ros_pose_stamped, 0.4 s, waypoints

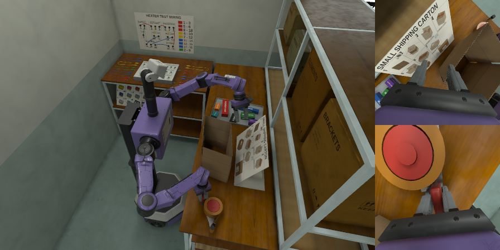R 412 -317 22, 9 -15 -99, -85 -53 0, 26. L 586 54 367, 24 -35 -91, -86 -51 -3, 50. Base. Camera 438 -915 1276, -13 68 -72, 98 18 -1
right_pose: {position: {x: 0.4122, y: -0.3169, z: 0.0219}, orientation: {x: 0.871, y: -0.484, z: 0.076, w: 0.041}}
right_gripper: {position: 0.0262}
left_pose: {position: {x: 0.5856, y: 0.0543, z: 0.3667}, orientation: {x: 0.847, y: -0.486, z: 0.196, w: 0.092}}
left_gripper: {position: 0.0498}
base: {forward: 0.0000, left: 0.0000, turn_left: 0.000}

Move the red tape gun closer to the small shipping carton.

right_pose: {position: {x: 0.4123, y: -0.3169, z: 0.0228}, orientation: {x: 0.871, y: -0.484, z: 0.076, w: 0.041}}
right_gripper: {position: 0.0502}
left_pose: {position: {x: 0.5851, y: 0.0545, z: 0.3672}, orientation: {x: 0.847, y: -0.486, z: 0.196, w: 0.092}}
base: {forward: -0.0001, left: 0.0000, turn_left: 0.000}
